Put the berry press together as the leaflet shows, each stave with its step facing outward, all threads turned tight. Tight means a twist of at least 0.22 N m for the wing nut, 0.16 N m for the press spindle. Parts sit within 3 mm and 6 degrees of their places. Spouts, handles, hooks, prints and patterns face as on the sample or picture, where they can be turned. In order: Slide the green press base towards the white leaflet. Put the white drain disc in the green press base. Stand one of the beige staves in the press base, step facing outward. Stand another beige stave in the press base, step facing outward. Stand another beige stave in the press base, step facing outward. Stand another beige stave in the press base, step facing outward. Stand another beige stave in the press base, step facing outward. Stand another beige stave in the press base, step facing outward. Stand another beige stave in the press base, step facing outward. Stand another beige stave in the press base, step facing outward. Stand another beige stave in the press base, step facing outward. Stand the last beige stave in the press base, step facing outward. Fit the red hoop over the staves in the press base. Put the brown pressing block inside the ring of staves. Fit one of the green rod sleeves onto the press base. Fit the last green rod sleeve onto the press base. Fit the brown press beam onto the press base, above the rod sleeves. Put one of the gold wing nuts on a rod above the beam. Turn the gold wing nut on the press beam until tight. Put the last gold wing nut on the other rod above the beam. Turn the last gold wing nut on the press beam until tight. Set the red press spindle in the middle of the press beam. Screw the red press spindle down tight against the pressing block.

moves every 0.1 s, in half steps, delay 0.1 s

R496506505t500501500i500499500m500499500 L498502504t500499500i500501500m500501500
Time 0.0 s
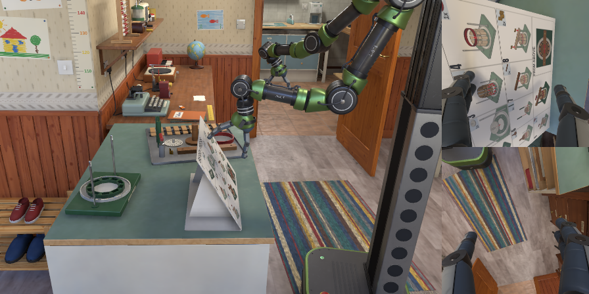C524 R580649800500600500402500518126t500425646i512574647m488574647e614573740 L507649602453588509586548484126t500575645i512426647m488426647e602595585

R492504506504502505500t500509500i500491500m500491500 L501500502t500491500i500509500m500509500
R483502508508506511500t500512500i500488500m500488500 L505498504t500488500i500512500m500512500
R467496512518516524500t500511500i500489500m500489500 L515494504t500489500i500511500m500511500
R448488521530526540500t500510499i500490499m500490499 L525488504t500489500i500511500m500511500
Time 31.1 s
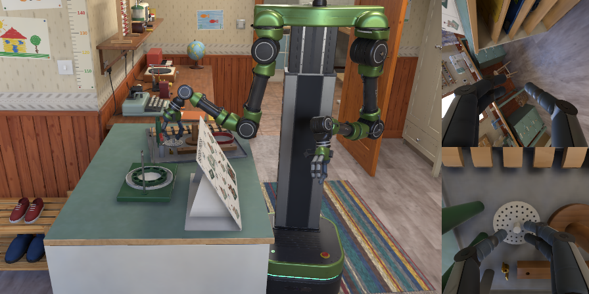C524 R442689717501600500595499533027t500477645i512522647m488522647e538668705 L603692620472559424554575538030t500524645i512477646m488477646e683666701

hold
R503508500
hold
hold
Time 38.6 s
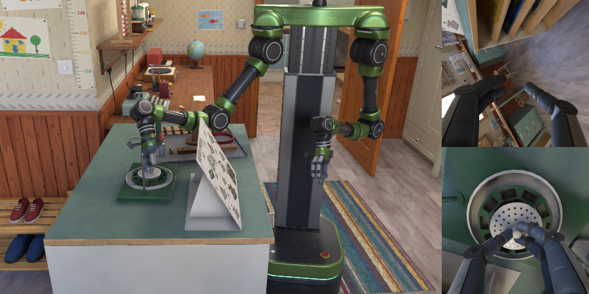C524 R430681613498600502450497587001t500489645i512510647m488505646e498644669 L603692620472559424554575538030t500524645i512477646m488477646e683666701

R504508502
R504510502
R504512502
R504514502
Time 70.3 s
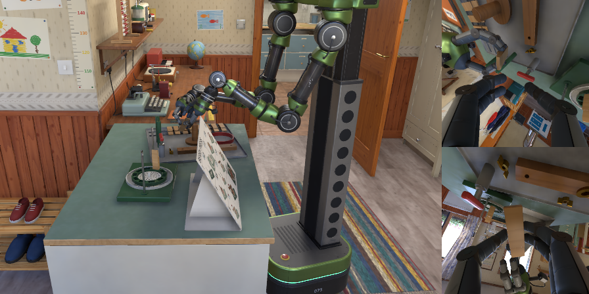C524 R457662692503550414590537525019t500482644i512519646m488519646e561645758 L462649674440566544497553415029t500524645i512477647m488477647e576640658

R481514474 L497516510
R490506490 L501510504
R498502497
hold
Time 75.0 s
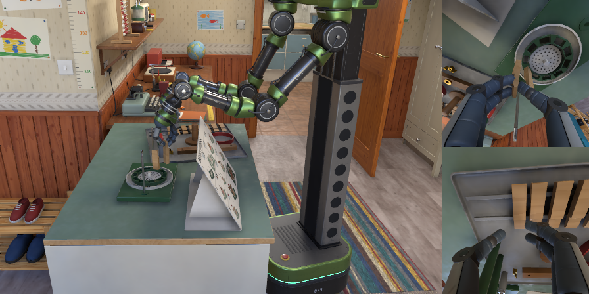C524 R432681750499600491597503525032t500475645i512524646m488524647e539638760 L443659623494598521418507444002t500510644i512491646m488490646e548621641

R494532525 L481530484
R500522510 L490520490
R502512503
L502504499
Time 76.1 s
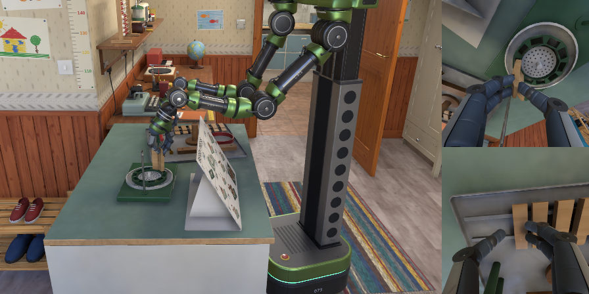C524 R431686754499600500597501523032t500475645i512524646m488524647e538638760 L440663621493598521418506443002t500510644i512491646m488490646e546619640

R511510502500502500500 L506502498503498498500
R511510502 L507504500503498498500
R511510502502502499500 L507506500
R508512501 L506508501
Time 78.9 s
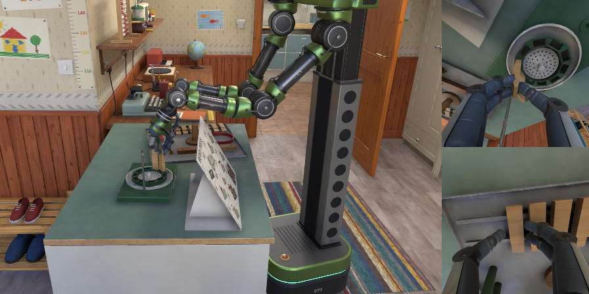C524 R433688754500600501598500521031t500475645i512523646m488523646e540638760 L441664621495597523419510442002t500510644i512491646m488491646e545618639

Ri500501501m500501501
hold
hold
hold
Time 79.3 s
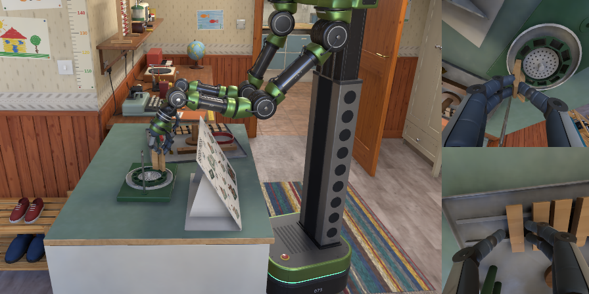C524 R433688754500600500598500521032t500475645i512524647m488524647e540639759 L441664621495597523419510442002t500510644i512491646m488491646e545618639

R503500500 L503500500
hold
hold
hold
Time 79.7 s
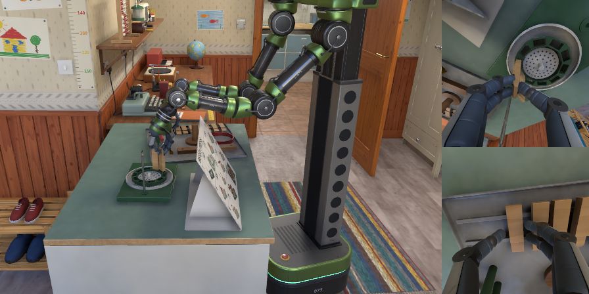C524 R433688754500600500598500521032t500475645i512524647m488524647e540638760 L441664621495597523419510442002t500510644i512491646m488491646e545618639

L504498499
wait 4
R503502500 L506500501499502498500
R503504500
R503506500 L506502501
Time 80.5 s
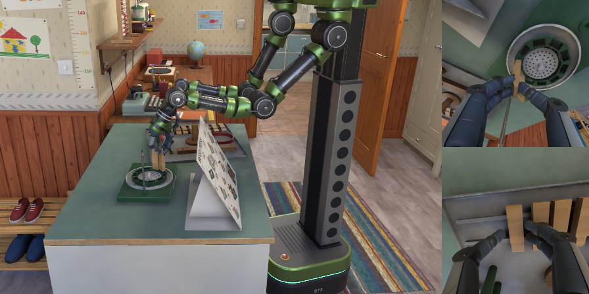C524 R433688754500600500598500521032t500475645i512524647m488524647e540638760 L441663621496597523419510443002t500510644i512491646m488491646e545618639

R503508500 L503502500
R500508500 L503504500
R500508500 L503508500
R497506500 L506512501
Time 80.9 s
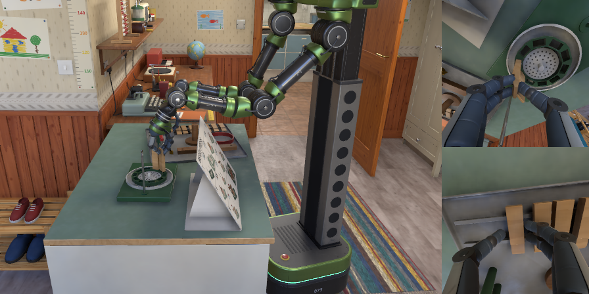C524 R433689754500600500598500521032t500475645i512524647m488524647e540638760 L441664621496597523419510443002t500510644i512491646m488491646e545618639

R497506500 L506514501
R496506498 L506514501t500479490i500523487m500522488
R499508498 L504514499
R499508498 L504512499
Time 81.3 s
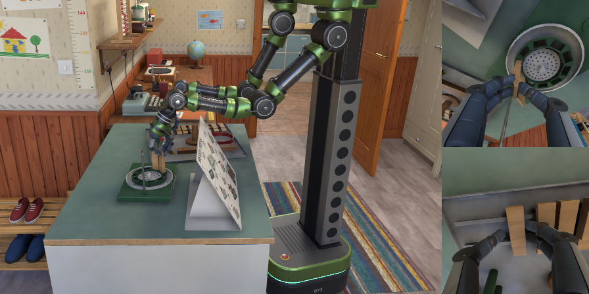C524 R432691754500600500598500521032t500475645i512524647m488524647e539638759 L441666621496597523419510443002t500511644i512491646m488491646e545618639

R500508500 L506510501
L506508501
hold
hold
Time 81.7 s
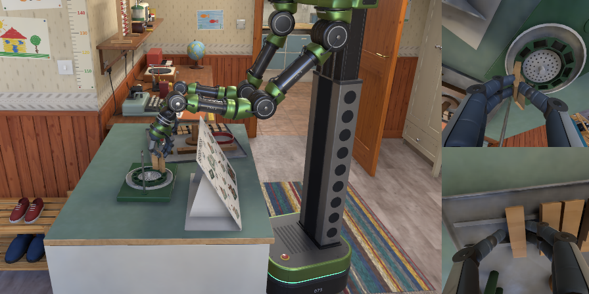C524 R432691754500600500598500521032t500475645i512524647m488524647e539638759 L441668621496597523419510443002t500511644i512491646m488491646e545618639

hold
Rt500504500i500495500m500495500 Lt500484493i500517491m500517492
R501500502i500494500m500494500 Lt500494498i500506498m500506498
Rt500504501i500494500 Lt500501500i500499500m500499500
Rt500504501i500494500m500494500 L506500501t500502500i500498500m500498500
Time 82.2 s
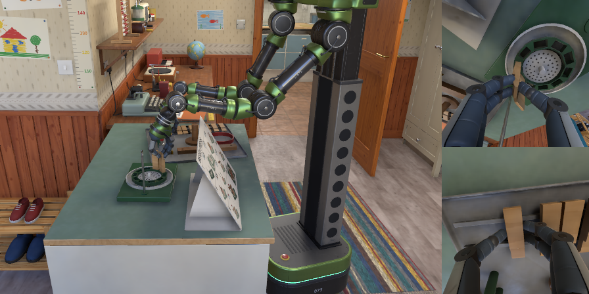C524 R431692754500600500598500521025t500478645i512520647m488520647e539638759 L441668621496597523419510443004t500512645i512491646m488490646e545618639

R504496499t500499500i500499500m500497500 L506494501t500503500i500497500m500497500
R504490499t500510496i500492497m500492497 L506482501t500504500i500496500m500496500
R505480496t500521490i500484493m500484493 L506460505504496502500t500511500i500489500m500490500
R505468494499498498500t500529485i500478490m500479490 L510440510511490502500t500509500
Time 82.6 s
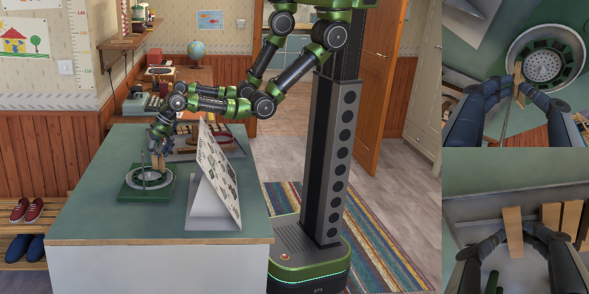C524 R431691754500600500598500521021t500479645i512517647m488518647e539638759 L441667621496597523419510443012t500516645i512487646m488486646e545618639

R512460483498490494500t500527487 L520422523526476501500m500493500
R520458470496482488500m500478491 L529410538540462497500
R528460454494474482500i500478490 L534404555552450493500m500498500
R534464442493468478500 L533402568558442491500t500500501
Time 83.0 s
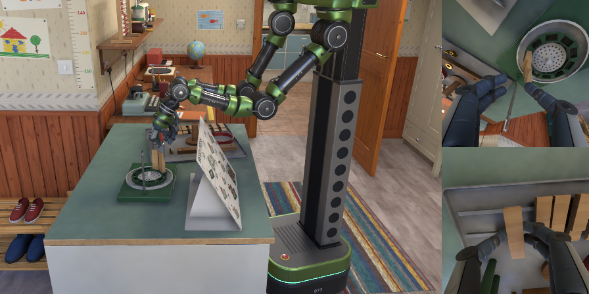C524 R433685751504600499596496527019t500481644i512517647m488518646e538637759 L444654625491593536428519434028t500524645i512478646m488478646e546619638

R539468436492466476500 L535406574562440489500
R540468433491464474500 L540410577562438486500i500499500
R541470432491464474500 L552420579564438485500
R541472432491462474500 L560430583564438485500
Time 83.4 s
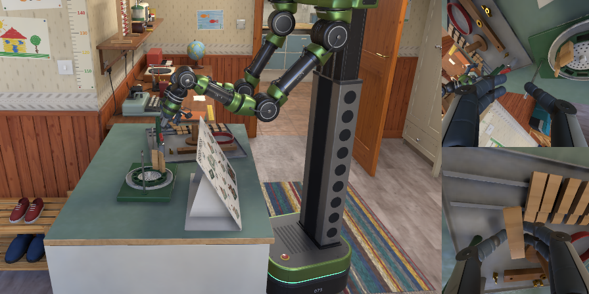C524 R439679740518598497588485545019t500481644i512517646m488518646e534636757 L449638638479577560454547424029t500524646i512477646m488477646e548621638

R543474430491464474500 L567446590564440485500
R543476430491464474500 L570460593564440485500
R542474429491464474500 L571476594560440483500
R542476429491464474500 L568490591556440481500
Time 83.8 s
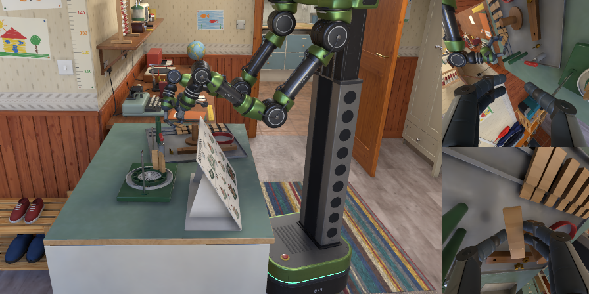C524 R447674727534594498572475565019t500481644i512517646m488518646e529632753 L460628654458553574488577438029t500524646i512477646m488477646e560631642

R542476429491464474500 L565508586553438478500
R543478430491464474500 L563524578554438475500
R542476429491464474500 L563540570551436472500
R543478428491464474500 L562552566549436468500
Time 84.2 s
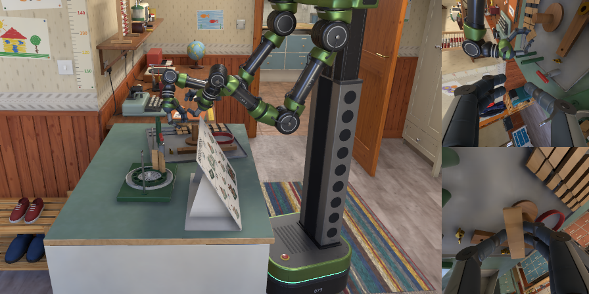C524 R453671717546589502555470578019t500481644i512517646m488518646e525629749 L468630666440540570514591460029t500524646i512477646m488477646e571637647

R543478428491462474500 L564562565544438462500
R543478428491464474500 L565570564540440457500
R544480429491464474500 L570574563537442452500
R544480429491464474500 L568578561533444450500
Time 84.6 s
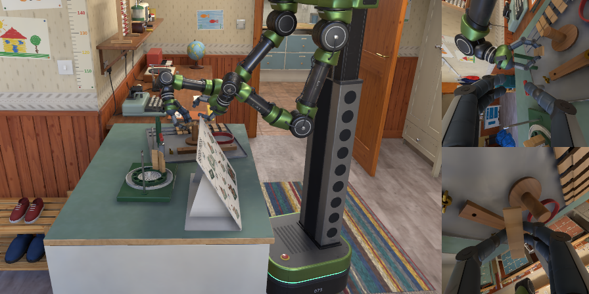C524 R460667706557582509533468589019t500481644i512517646m488518646e520625743 L478639676426538555542591493029t500524646i512477646m488477646e588644652

R544484429492464476500 L555574556526452455500
R544488432492466476500 L534568549520462463500
R538492447494474482500 L514550535512476476500
R527496462495482486500 L501534522
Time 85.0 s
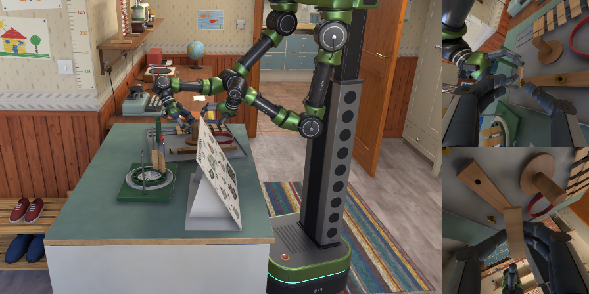C524 R467664693566573519508469595019t500481644i512517646m488518646e515617734 L485652686424550541561576521029t500524646i512477646m488477646e599646655

R517498480497490492500 L497518510
R511498492 L498508504502498499500
R509498498 L501504502
hold
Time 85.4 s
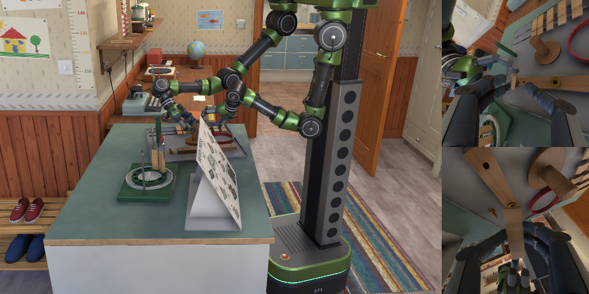C524 R469664691568571521502470595019t500481644i512517646m488518646e514615732 L485654687424551540563574523029t500524646i512477646m488477646e599646655

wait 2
R506500501
Rt500525489i500477490m500478490
L500502503t500494499i500504500m500504500
L495506504498500501500t500494499
L488512507496502501500t500495500i500504500m500504500
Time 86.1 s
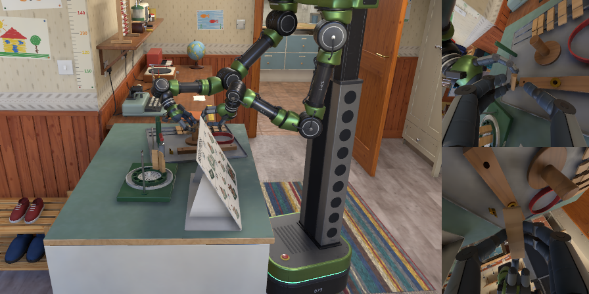C524 R469664690568571521502470595019t500481644i512517646m488518646e514615732 L484655687424551540563574523023t500520645i512479646m488480646e599646655

L479518508493502500500t500496500i500504500m500504500
L477520510493502500500t500496500i500504500m500504500
L479518508t500496500i500504500m500504500
L486512508t500496500i500504500m500504500
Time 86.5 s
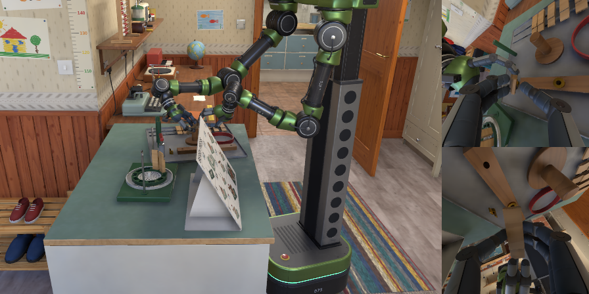C524 R469664690568571521502470595019t500481644i512517646m488518646e514615732 L481657688424553539563575520015t500515645i512483646m488484646e596645656

L494508505498500501500t500496500i500504500m500504500
Lt500496500i500504500m500504500
Lt500496500i500504500m500504500
Lt500501500i500505500m500499500
Lt500495498i500503499m500504499
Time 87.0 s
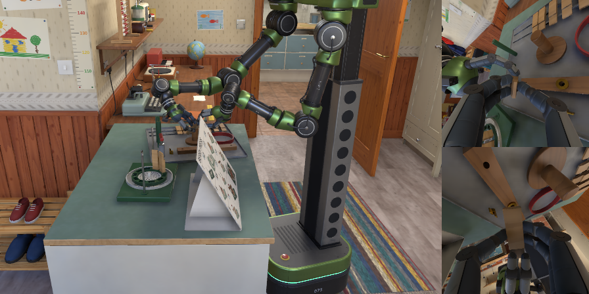C524 R469664690568571521502470595019t500481644i512517646m488518646e514616732 L479658688424553538562576520006t500511646i512487647m488487647e595645656

Lt500485492i500511495m500512495
Lt500475486i500518491m500519491
Lt500475485i500520490m500520490
Li500520490m500520490
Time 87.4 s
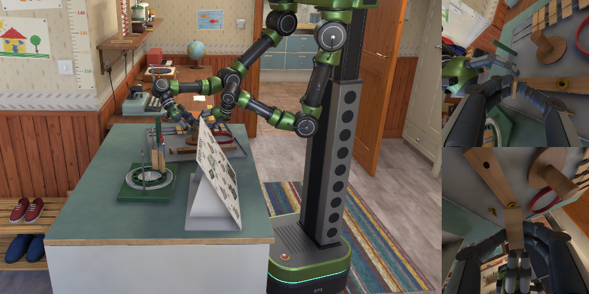C524 R469664690568571521502470595019t500481644i512517646m488518646e514616732 L479658688424553538562576520003t500509644i512489646m488489646e595645656

Rt500519492i500482492m500483493
Rt500507498i500494498m500494498 L504500499
R507496502t500499500i500501500m500501500 L504498499
Rt500498500i500502500m500502500
Rt500497500i500503500m500503500
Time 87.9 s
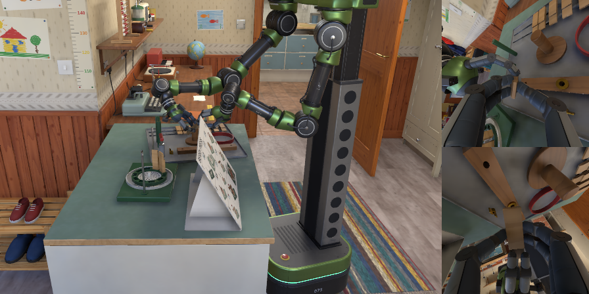C524 R469664690568571521502470595023t500479645i512519647m488519647e514616732 L479658688424553538562576520002t500509644i512489646m488489646e595645656

R503496500t500497500i500504500m500504500 L510504500
R497494500t500495500i500506500m500506500 L516506498499496498500
R492486499t500495501 L520508487502482496500
R486480501500502503500t500498501 L519508476504464492500
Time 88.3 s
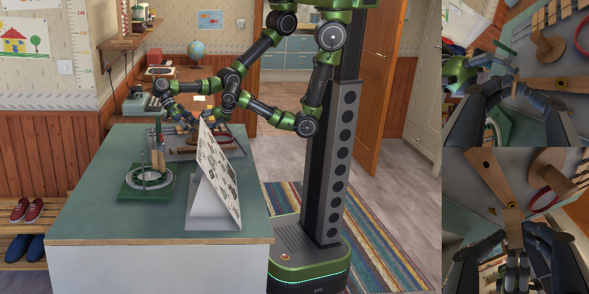C524 R468664690568571521502470595030t500475645i512523647m488523647e514615732 L480658688424553538562576520002t500509644i512489646m488489646e596645656

R482482513500508507500 L508504457506444488500
R477488530503516510500 L495500444506428485500
R475498546505524516500 L482496436510418483500
R474506559506528521500 L475496434511412482500
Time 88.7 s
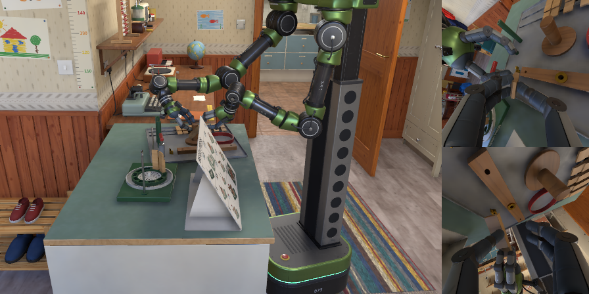C524 R464661693566573518508469595036t500473646i512526647m488526647e513615734 L481659680420558514558570542002t500509644i512489646m488489646e599646656

R475512566507532522500 L471494432514410485500
R476514571508534524500 L470494430515410486500
R477514570508534524500 L469494428516410488500t500477487i500521489m500521490
R480516570508534524500 L469492428519410488500
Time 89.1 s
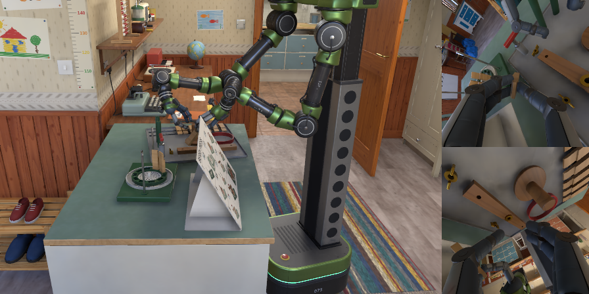C524 R459663703559580510529468590035t500473646i512526647m488526647e518622741 L476658668427565480535561571002t500509644i512489646m488489646e592644657

R480516570508532524500 L468494427520410490500
R480518570508532524500 L466492428521410492500
R480518570508532524500 L465492426521410494500
R480520570508534524500 L465492426522410496500
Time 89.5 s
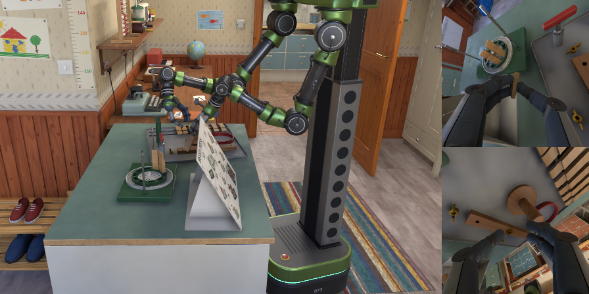C524 R455666713550587504547469583035t500473646i512526647m488526647e522627746 L471657657445572457503553585002t500509644i512489646m488489646e584642658

R482520569508534524500 L465494424524412499500
R482520569508534524500 L465494424526412501500
R482520569508532524500 L464494422528412504500
R482520569508532524500 L464492422528412504500
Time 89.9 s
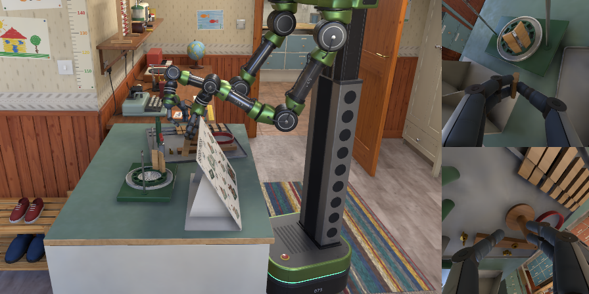C524 R450669725536593499568474569035t500473646i512526647m488526647e530633753 L465656643475580446455540580002t500509644i512489646m488489646e569636656

R482520569508532524500 L463494420530414507500
R483522568508534524500 L463494420530414510500
R483522568508534524500 L464494419531414512500
R482522566508534524500 L464494419531416514500
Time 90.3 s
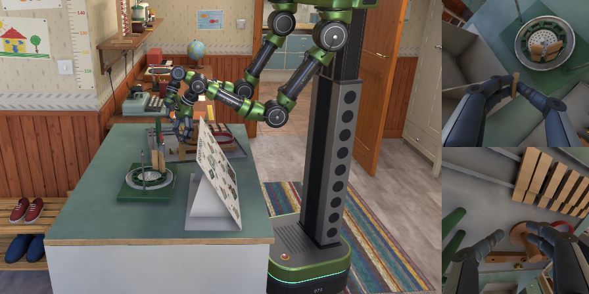C524 R446673737523597497583482554035t500473646i512526647m488526647e536636757 L459656630497589454420526554002t500509644i512489646m488489646e558630651

R482524566508532524500 L463496420531418514500
R484526565508532524500 L461502424530422517500
R484528562508532524500 L459512438524436515500
R488532557506530521500 L459522456520452513500
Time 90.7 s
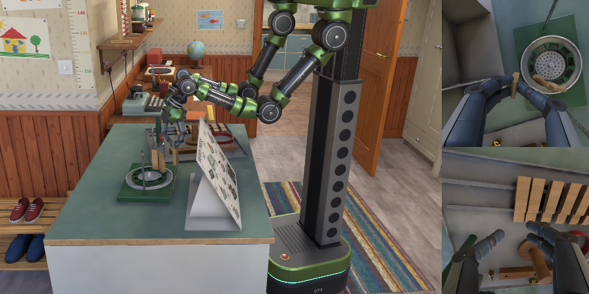C524 R443677747510600498593492536035t500473646i512526647m488526647e542639759 L452656617508595471402513515002t500509644i512489646m488489646e550623644

R490532543505524516500 L461532474510472507500
R494534529504516512500 L464536489
R498528514 L473532498t500478488
R500520507 L483524500
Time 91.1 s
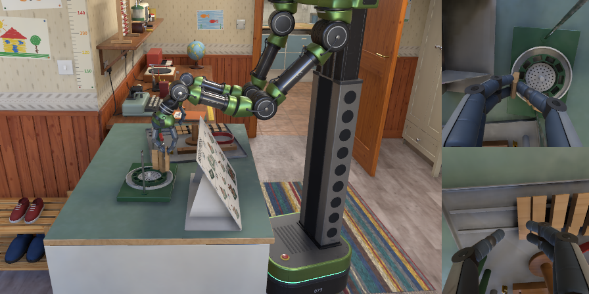C524 R440681754501600499597499525035t500473646i512526647m488526647e546641760 L446660613509597479400509499002t500509644i512489646m488489646e546619642

R504512502 L491514502
hold
hold
R503500500
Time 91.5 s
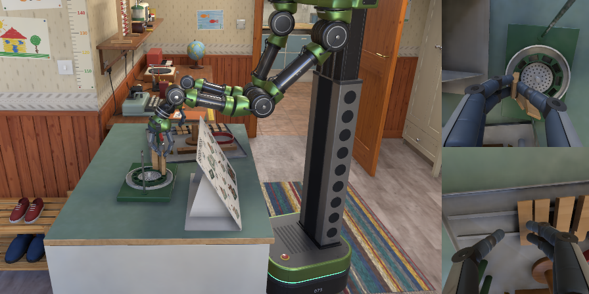C524 R440684755500600500597500523035t500473646i512526647m488526647e547641760 L443663613508597479400508499002t500509644i512489646m488489646e544618642

hold
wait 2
L504502499
L503502498502498499500
L503506498503496498500
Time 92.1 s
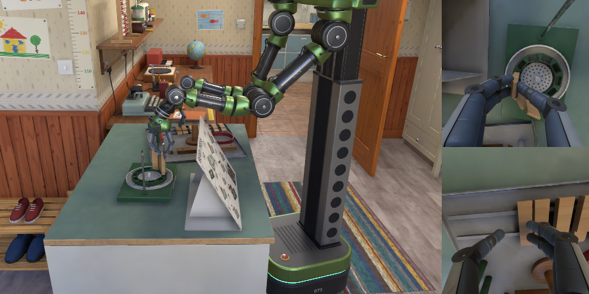C524 R440684755500600500597500523035t500473646i512526647m488526647e547641760 L443663613508597479400508499002t500509644i512489646m488489646e544618642

L502506499503496498500
L502510499
L504512499
L504514499
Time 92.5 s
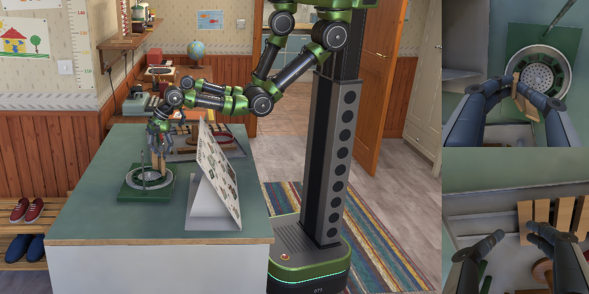C524 R440684755500600500597500523035t500473646i512526647m488526647e547641760 L442665613510598480401510497002t500509644i512489646m488489646e543616641

L506514501
L506514501
L506512501
L506510501
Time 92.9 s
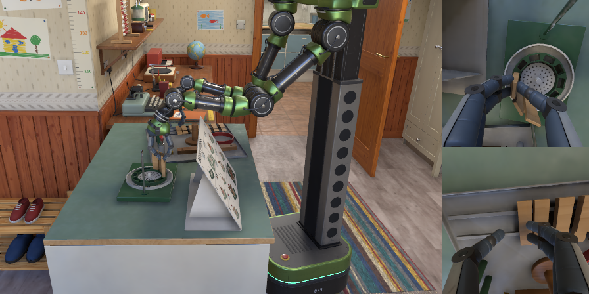C524 R440684755500600500597500523035t500473646i512526647m488526647e547641760 L443667613510598480401510497002t500509644i512489646m488489646e543617641

L504508499
hold
Li500522488
hold
hold
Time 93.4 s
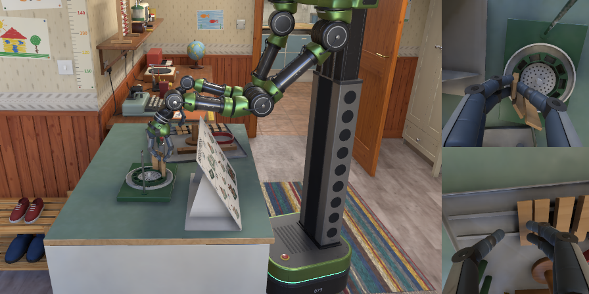C524 R440684755500600500597500523035t500473646i512526647m488526647e547641760 L443668613510598480401510497002t500509644i512489646m488489646e543617641

R503502500
R504504499
R504506499
R504510499
R504512499
R504514499
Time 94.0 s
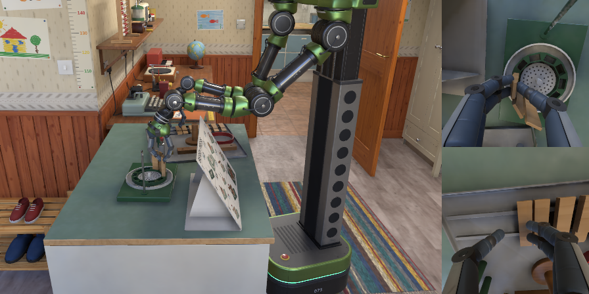C524 R440685755500600500597500523035t500473646i512526647m488526647e547641760 L443668613510598480401510497002t500509644i512489646m488489646e543617641

R504514499 Lt500479489m500521489
R503514500
R503512500
R503510500
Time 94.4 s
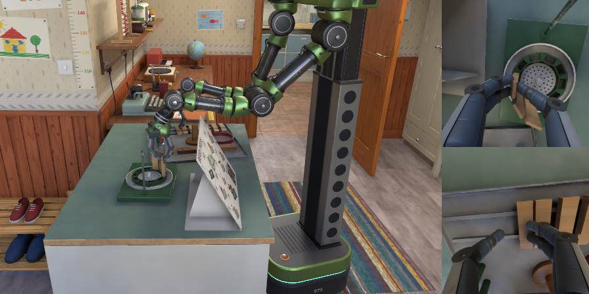C524 R441687755500600500597500523035t500473646i512526647m488526647e547641760 L443668613510598480401510497002t500509644i512489646m488489646e543617641

R503498500
hold
R503498500
hold
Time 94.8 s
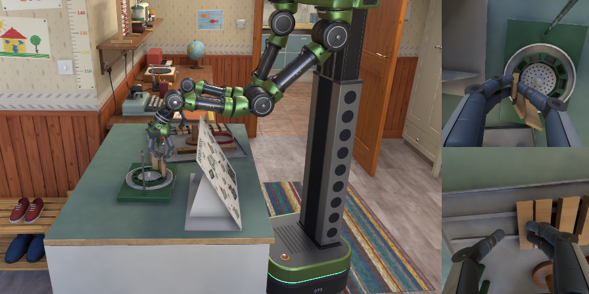C524 R441687755500600500597500523036t500473646i512526647m488526646e547641760 L443668612510598480401510497002t500509644i512489646m488489646e543616641

hold
hold
R502502499
R499504498
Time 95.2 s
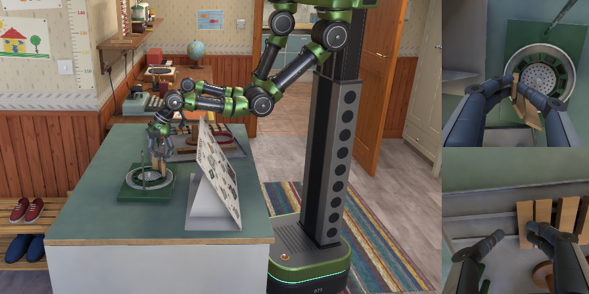C524 R441687755500600500597500523036t500473646i512526647m488526646e547641760 L443668612510598480401510497002t500509644i512489646m488489646e543617641

R494506499
R490508497
R488508497
R485506496
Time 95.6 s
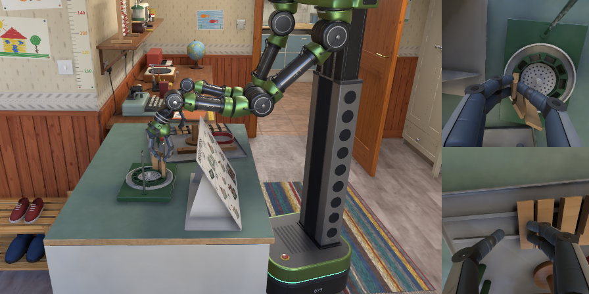C524 R440687754500600500597500523036t500473646i512527647m488526646e546641760 L443668612510598480400510497002t500509644i512489646m488489646e543617641

R484506495
R482506496
R484506495
R489506496i500498500
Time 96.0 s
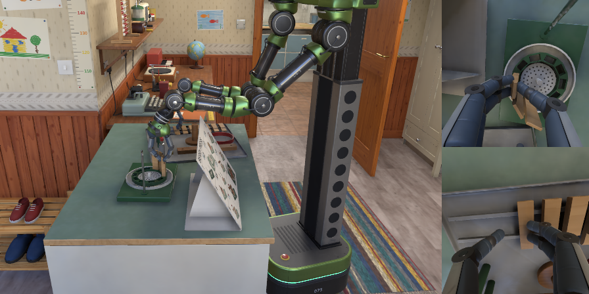C524 R437687754500600500597500523036t500473646i512527647m488526646e543640760 L443668612510598480400510497002t500509644i512489646m488489646e543616641

R495506496
R499506498
hold
hold
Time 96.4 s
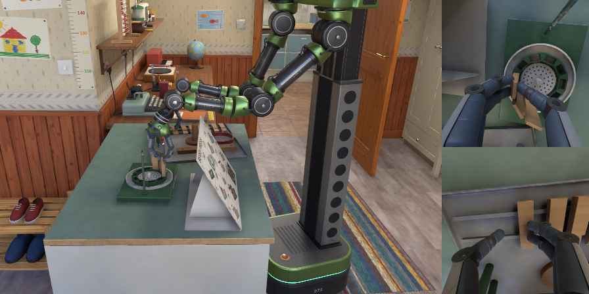C524 R435687753500600500597500523036t500473646i512527647m488526646e542639759 L443668612510598480400510497002t500509644i512489646m488489646e543616641

R503500500
R506494501i500497500
R511492504498498501500m500499501
R522492509i500499500
R526496511i500501500
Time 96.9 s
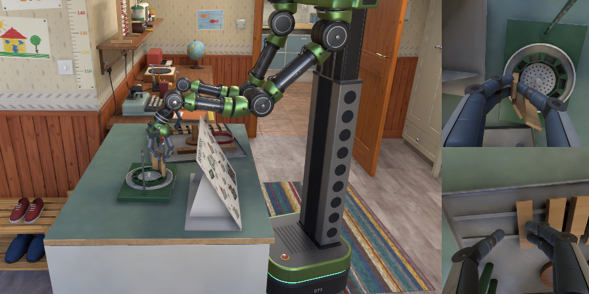C524 R435687754500600500597500524035t500473646i512524646m488526647e542639759 L442668612510598480401510497002t500509644i512489646m488489646e543617641

R527498512m500500499
R519500508
R512500506i500501500
hold
